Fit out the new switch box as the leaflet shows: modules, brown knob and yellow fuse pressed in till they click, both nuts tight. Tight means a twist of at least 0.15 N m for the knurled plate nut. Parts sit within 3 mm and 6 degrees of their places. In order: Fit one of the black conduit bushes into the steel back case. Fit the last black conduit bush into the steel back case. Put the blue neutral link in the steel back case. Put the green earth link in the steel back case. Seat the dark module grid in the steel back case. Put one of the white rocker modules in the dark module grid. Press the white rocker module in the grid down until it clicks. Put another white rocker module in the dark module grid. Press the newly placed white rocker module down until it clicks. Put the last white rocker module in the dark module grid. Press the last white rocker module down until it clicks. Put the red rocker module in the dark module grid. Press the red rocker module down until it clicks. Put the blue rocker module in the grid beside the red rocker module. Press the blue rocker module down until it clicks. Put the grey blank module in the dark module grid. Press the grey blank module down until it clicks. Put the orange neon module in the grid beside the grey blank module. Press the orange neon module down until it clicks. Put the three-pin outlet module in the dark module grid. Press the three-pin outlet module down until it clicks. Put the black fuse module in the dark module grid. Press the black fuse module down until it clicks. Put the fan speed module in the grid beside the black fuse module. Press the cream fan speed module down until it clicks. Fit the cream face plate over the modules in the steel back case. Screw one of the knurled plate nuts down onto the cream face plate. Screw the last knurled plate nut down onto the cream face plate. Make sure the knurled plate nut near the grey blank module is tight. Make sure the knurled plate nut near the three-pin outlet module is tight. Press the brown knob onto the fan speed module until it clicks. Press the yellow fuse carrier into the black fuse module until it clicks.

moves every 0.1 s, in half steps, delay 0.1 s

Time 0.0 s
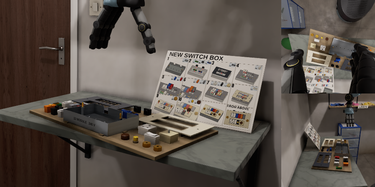C512 R487516503500600500412500548153t500408676i530590678m500590678r470590678e395391460

hold
Ri500503499r500503499
Ri500513494r500513494
Ri500520490r500520490
Ri500528483r500528483
Ri500521485r500521485
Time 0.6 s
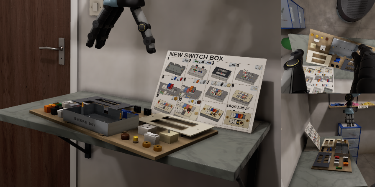C512 R487516503500600500412500548153t500408676i530611668m500590678r470611668e395391460

Ri500511491r500511491
Ri500505496r500505496
hold
Ri500507494r500507494
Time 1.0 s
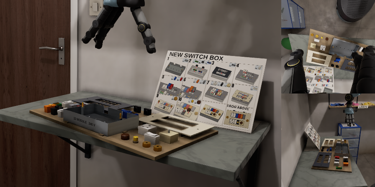C512 R487516503500600500412500548153t500407676i530619662m500590678r470619662e395391460

R499498502500504500500t500504500m500497500
R500494506500508500500t500507500m500493500
R500492515500520500500t500510500m500490500
R500492523500534500500t500510499m500490499
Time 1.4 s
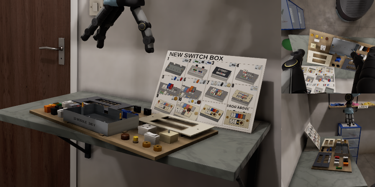C512 R487515505500600500416500554145t500414676i530625657m500583679r470625657e394391461

R501496534500548500500t500510499m500490499
R501498540500556500500t500508500m500490500
R500500544500560500500t500507500m500490500
R500500544500562500500t500506500m500489500
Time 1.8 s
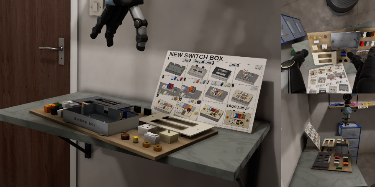C512 R487514511500600500438500579124t500424676i530625657m500571678r470625657e395392465

R500506544500564500500t500507500m500489500
R502516544500564500500t500507500m500489500
R502526544500562500500t500508499m500489500
R500532542500562500500t500508500m500488500
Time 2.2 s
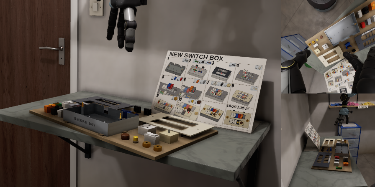C512 R487516521500600500481500598104t500431676i530625657m500558678r470625657e396393472

R500538544500562500500t500509500m500488500
R500542544502562499500t500509500m500488500
R502542544501562498500t500509500m500489500
R500540542500562500500t500509500m500489500
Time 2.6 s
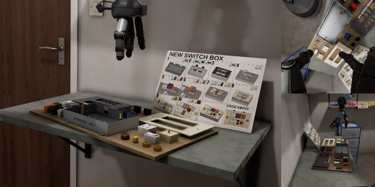C512 R487524530500600500527500596080t500441676i530625657m500544678r470625657e399397481

R499540546500562500500t500509500m500488500
R500540544501562498500t500510500m500488500
R500540544501562498500t500511500m500488500
R500540544501562498500t500511500m500489500
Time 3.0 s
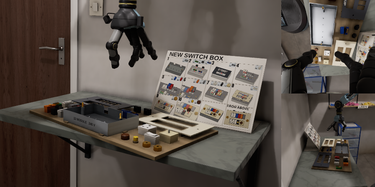C512 R487533539500600500567500574056t500451676i530625657m500530678r470625657e402401490

R500542544501562498500t500512500m500490500
R500542544501562498500t500512500m500495500
R502546544502562499500t500512500m500496500
R502554544500562500500t500513500
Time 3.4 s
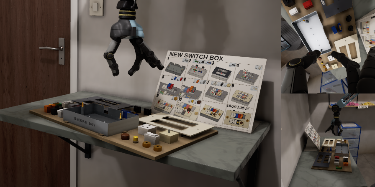C512 R487542548501600500593500536032t500464676i530625657m500520678r470625657e403406501

R500560544500562500500t500513500
R499564546501562498500t500503499m500494498
R500564542501562498500t500510496i500497503m500483493r500497503
R500566542501562498500t500503500i500500499m500501500r500500499
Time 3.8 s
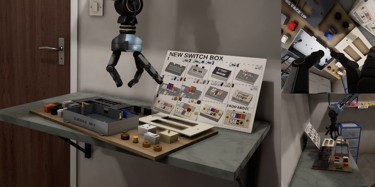C512 R487555558500600500600500491017t500475676i530625657m500515677r470625657e405415514

R501560540501556498500t500503499i500500499m500499500r500500499
R501552534501546498500t500508497i500497502m500493497r500497502
R500538523501532498500t500500501i500502499m500505502r500502499
R501528511500518500500t500499502m500508503
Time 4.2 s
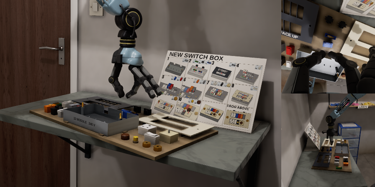C512 R488567565501600499589499454002t500482673i530622659m500508674r470622659e406425525

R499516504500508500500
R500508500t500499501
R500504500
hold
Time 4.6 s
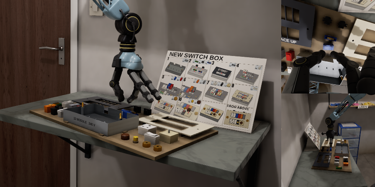C512 R487570566500600499586499449015t500480676i530625657m500518678r470625657e406428528

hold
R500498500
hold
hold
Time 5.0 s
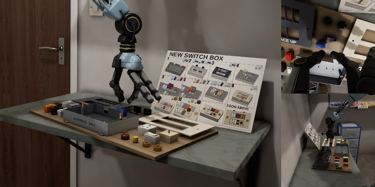C512 R487570567500600499586499449015t500480676i530625657m500518678r470625657e406428528

hold
R507500506500504500500
R513500514500510500500
R522508525500518500500
R528516531500522500500
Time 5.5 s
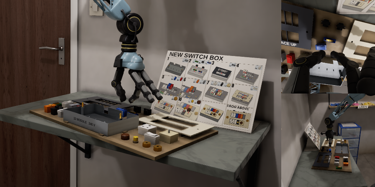C512 R489570569500600499583499445015t500480676i530624657m500518678r470624657e406429529

R525520528502520499500
R515520519501512498500
R508514509501506498500
R501510502
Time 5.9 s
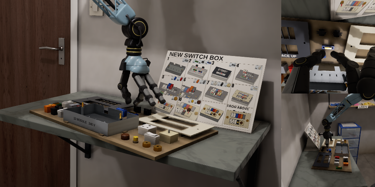C512 R494574574501600499576499435015t500480676i530624657m500518678r470624657e409436533

hold
hold
hold
hold
hold
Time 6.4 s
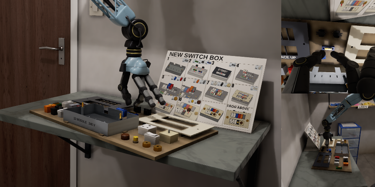C512 R494575574501600499576499435015t500480676i530624657m500518678r470624657e409437534

R500506500
R500514500
R500522500
R502526501
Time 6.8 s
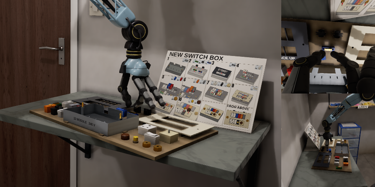C512 R494577574501600499576499435015t500480676i530624657m500518678r470624657e409438534

R500524500
R500518500
R503508497
R509502492
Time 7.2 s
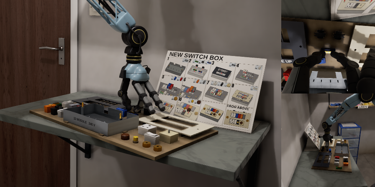C512 R494581574501600499576499435015t500480676i530624657m500517678r470624657e411440535

R514502487
R517500484
R517500486
R511500491
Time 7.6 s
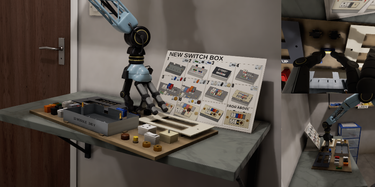C512 R497581571501600500576499435015t500479676i530624657m500518678r470624657e412441534

R506496495t500501500
R501488498
R500482500
R500478500
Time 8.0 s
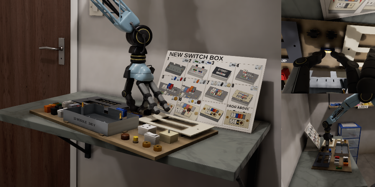C512 R498580570501600500576499435015t500480676i530624657m500518678r470624657e413441533

R500486500
R500494500
hold
hold
R500496500500506500500t500496500m500503500
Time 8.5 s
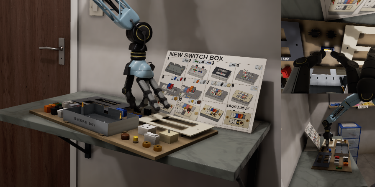C512 R498578570501600500576499435014t500480676i530624657m500518678r470624657e412439533

R501494502500516500500t500493500m500507500
R503492503500532500500t500490500m500510500
R503492505499548502500t500489500m500511500
R507494506500562500500t500488500m500511500
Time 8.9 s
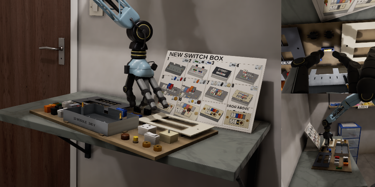C512 R499576571501600499564499423029t500473676i530624657m500525678r470624657e411439534

R508496507498570499500t500491500m500508500
R507498506498572499500m500505500
R508500509498572499500
R511498512500572500500
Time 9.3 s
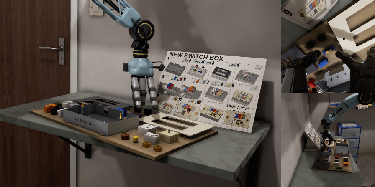C512 R500576572500600498518498402048t500463676i530624657m500535678r470624657e408443539

R516498515500572500500
R520500518498572499500
R525500522498572501500
R526500526498564501500
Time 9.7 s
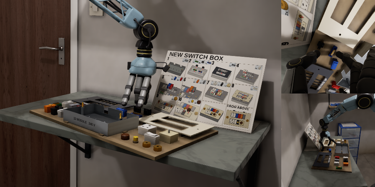C512 R504575575499600497465497406049t500463676i530624657m500535678r470624657e407450545

R527502522498552501500
R519506520498534499500
R515510513500520500500
R508508507
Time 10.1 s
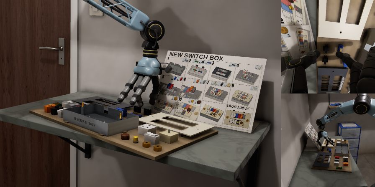C512 R508576580497600496436495423049t500463676i530624657m500535678r470624657e410459548

R504504501
hold
R498502499500500500500
hold
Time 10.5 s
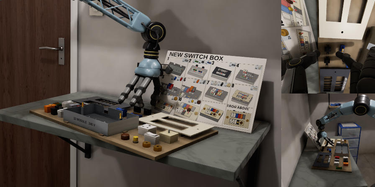C512 R509577581497600497434495425049t500463676i530624657m500535678r470624657e411461548

R500500500
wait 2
R500506500t500502500m500498500
R500516500t500506500m500494500
R500526500t500509500m500491500
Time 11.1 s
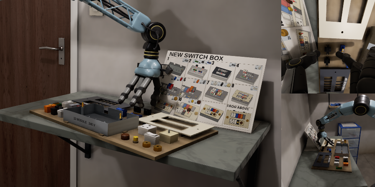C512 R509577581497600497434495425049t500463676i530624657m500535678r470624657e411462548

R501530498501500498500t500511500m500489500
R501526498t500512500m500489500
R500518500t500505500m500496500
R500510500t500504499i500499501m500494498r500499501
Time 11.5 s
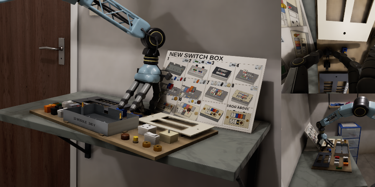C512 R509583580497600497434496425027t500474676i530624657m500524678r470624657e412464548

Rt500508497i500496504m500487495r500496504
Rt500512496i500492507m500482493r500492507
Ri500491507m500485495r500491507
Rt500510497i500492506r500492506
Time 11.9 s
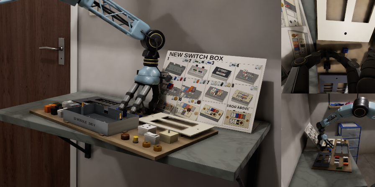C512 R509584580498600497434496425014t500479675i530621661m500516676r470621661e412465548

Ri500492506r500492506
R500498500i500492505r500492505
R499490498i500492505r500492505
R494480492
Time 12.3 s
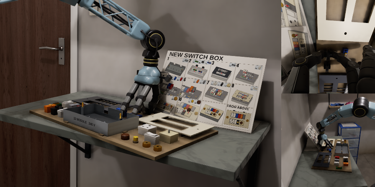C512 R509584580498600497434496425013t500480675i530608670m500516676r470609670e412465548

R483464474i500494504r500494504
R469452456i500494503r500494503
R454450430
R442456412
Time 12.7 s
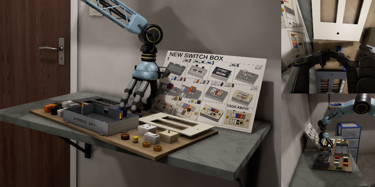C512 R506578575498600497434496425013t500480675i530602673m500516676r470602673e408456547

R437468402i500497501r500497501
R436478404i500496502r500496502
R447490418
R462498439
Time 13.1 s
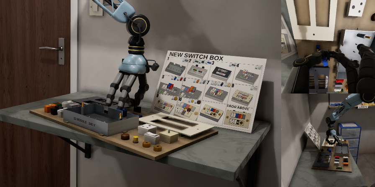C512 R493571556498600498434497425013t500480675i530598675m500516676r470598675e399437542

R477506464497500503500
R489510482
R497510495
R501508498
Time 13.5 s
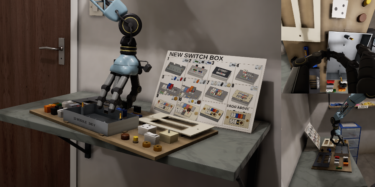C512 R488571547497600497434496425013t500480675i530596676m500516676r470596676e398432539

R500504500
hold
hold
hold
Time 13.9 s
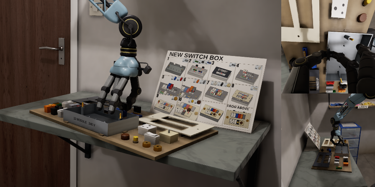C512 R488573547497600497434495425013t500480675i530596676m500516676r470596676e398433540

R499502502499500498500
R499504504495502496500
R497506503493502496500
R499510502495500496500
R500512500
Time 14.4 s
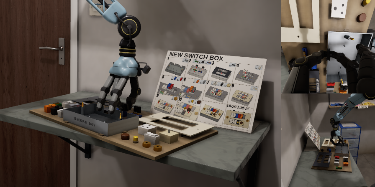C512 R487574548499600493434494425013t500480675i530596676m500516676r470596676e396434543

R500512500
R500510500
R500512500
R500512500
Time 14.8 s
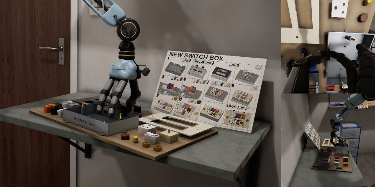C512 R487576548500600493434494425013t500480675i530596676m500516676r470596676e396436543

R500512500
R498510499
R498510499
R500512500
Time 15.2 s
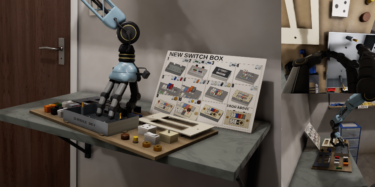C512 R487578548500600493434494425013t500480675i530596676m500516676r470596676e397437543

R500512500
R500510500
R500508500
R500506500
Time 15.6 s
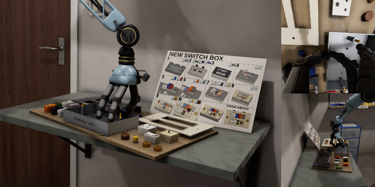C512 R487581548500600493434494425013t500480675i530596676m500516676r470596676e398438544

hold
hold
Rt500504499i500499500m500493498r500499500
Rt500501500i500499500m500499500r500499500
Rt500499500i500501500m500501500r500501500
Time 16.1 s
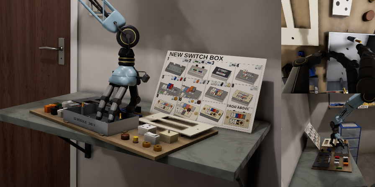C512 R487581548500600493434495425013t500480675i530595676m500517677r470595676e398439544

Ri500501500r500501500
Rt500499500m500501500
R500500500t500499500m500501500
R500494500t500495500i500502499m500505500r500502499
R500486500t500489500i500515492m500511500r500515492
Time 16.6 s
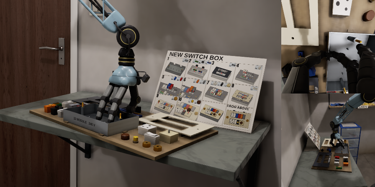C512 R487581548500600493434494425017t500478675i530596676m500519677r470596676e398439544

R499480502t500486500i500521487m500514501r500520487
R502478507t500488500i500519487m500513501r500519487
R507466525i500514489m500508501r500514489
R512454543i500509492r500510492
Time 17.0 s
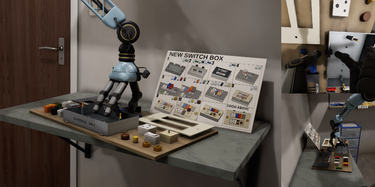C512 R488577549500600493434495425045t500465675i530616664m500533678r470616664e397437544

R518454568502500501500i500506495r500506495
R523464586503500503500
R528480598t500499501
R527496600503500503500r500501499
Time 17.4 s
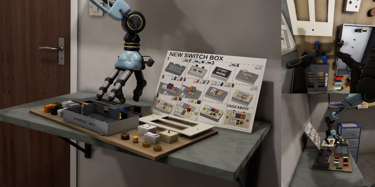C512 R492568564499600494434495425049t500463675i530624657m500535678r470624658e395438546

R525514599
R526526591504500501500
R520534575
R514534552504498499500
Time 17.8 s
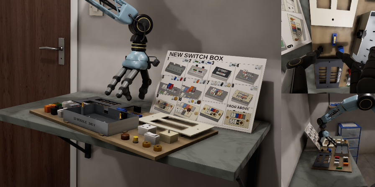C512 R497571584497600495434494425050t500462676i530624657m500535678r470624657e400451550

R508526529
R506518514
R503512505
R500508500
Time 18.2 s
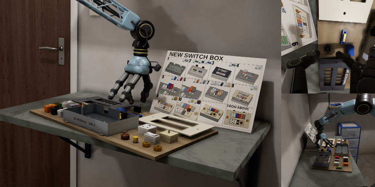C512 R499576590497600496434495425050t500462676i530624657m500535678r470624657e403458552

hold
R500500500
hold
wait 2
R498506499t500502500m500498500
